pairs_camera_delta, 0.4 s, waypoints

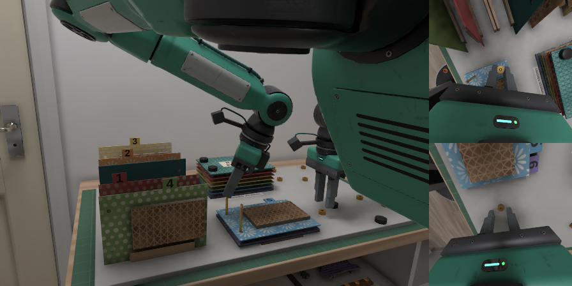R 268 138 747, -2 97 24, -34 -23 91, 28. L 34 104 688, -39 87 30, 17 -25 95, 16. Base. Camera 1211, 2 -97 -26

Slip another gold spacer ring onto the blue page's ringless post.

R: position x=-2 y=+5 z=+1 | L: position x=+0 y=+7 z=+1 grip=-4 | base forward=+0 left=+0 turn_left=+0.0
